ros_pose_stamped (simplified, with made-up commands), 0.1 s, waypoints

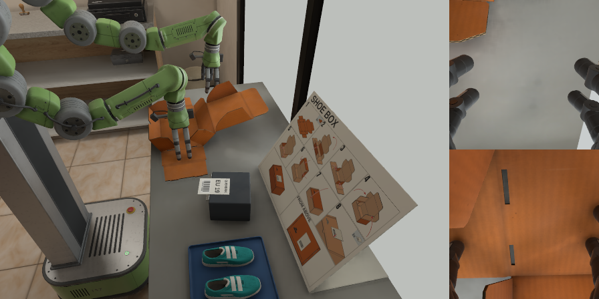R 464 -90 15, 1 0 -100, -2 100 0, 126, tips 18 -73 146, 18 73 146, -18 72 147, -18 -72 147. L 609 228 80, -13 5 -99, -3 100 5, 94, tips 18 55 146, 18 -55 147, -18 -55 146, -18 55 146. Base. Camera 483 -938 658, 12 77 -63, 98 -18 -2
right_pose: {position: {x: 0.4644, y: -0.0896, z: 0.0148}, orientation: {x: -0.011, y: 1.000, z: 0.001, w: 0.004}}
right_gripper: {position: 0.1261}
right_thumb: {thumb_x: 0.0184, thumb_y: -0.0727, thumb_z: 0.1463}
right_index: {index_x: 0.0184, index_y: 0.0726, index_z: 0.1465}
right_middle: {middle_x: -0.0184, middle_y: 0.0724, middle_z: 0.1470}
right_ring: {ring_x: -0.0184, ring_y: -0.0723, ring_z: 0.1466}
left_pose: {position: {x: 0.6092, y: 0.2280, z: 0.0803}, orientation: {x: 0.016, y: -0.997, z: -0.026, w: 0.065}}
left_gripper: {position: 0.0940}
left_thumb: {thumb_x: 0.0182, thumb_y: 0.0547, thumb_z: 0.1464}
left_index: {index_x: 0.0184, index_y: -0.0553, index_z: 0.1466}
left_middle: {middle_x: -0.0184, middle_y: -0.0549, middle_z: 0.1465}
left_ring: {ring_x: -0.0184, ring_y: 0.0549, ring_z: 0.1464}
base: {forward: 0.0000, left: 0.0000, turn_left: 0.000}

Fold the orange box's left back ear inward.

right_pose: {position: {x: 0.4621, y: -0.0903, z: -0.0010}, orientation: {x: -0.012, y: 1.000, z: 0.002, w: 0.001}}
right_gripper: {position: 0.1149}
right_thumb: {thumb_x: 0.0174, thumb_y: -0.0626, thumb_z: 0.1493}
right_index: {index_x: 0.0184, index_y: 0.0668, index_z: 0.1485}
right_middle: {middle_x: -0.0184, middle_y: 0.0695, middle_z: 0.1474}
right_ring: {ring_x: -0.0184, ring_y: -0.0684, ring_z: 0.1481}
left_pose: {position: {x: 0.5922, y: 0.2260, z: 0.0312}, orientation: {x: 0.018, y: -0.996, z: -0.039, w: 0.081}}
left_gripper: {position: 0.0948}
left_thumb: {thumb_x: 0.0182, thumb_y: 0.0544, thumb_z: 0.1464}
left_index: {index_x: 0.0184, index_y: -0.0551, index_z: 0.1461}
left_middle: {middle_x: -0.0184, middle_y: -0.0552, middle_z: 0.1465}
left_ring: {ring_x: -0.0184, ring_y: 0.0551, ring_z: 0.1464}
base: {forward: -0.0001, left: -0.0005, turn_left: 0.000}
